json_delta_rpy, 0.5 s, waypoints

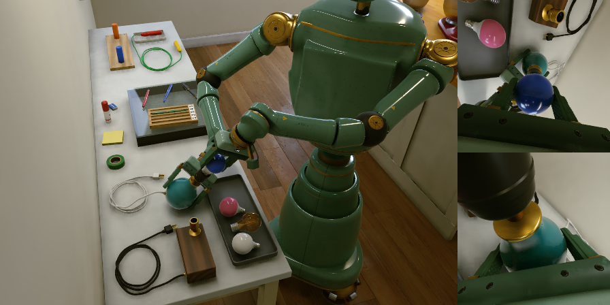R 556 -342 852, 88 -22 -42, 9 -78 61, 95. L 514 -240 992, 19 -55 -81, 64 -55 53, 58. Camera 1249 207 1750, -68 -37 -64, -48 88 0

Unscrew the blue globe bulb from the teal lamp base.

{"right": {"position": {"x": 0.3, "y": 0.2, "z": 1.8}, "rotation": {"roll": 1.0, "pitch": 0.0, "yaw": 0.0}, "grip": 0.64}, "left": {"position": {"x": -0.2, "y": 1.2, "z": 1.5}, "rotation": {"roll": 5.0, "pitch": 36.4, "yaw": 56.4}, "grip": 0.45}}
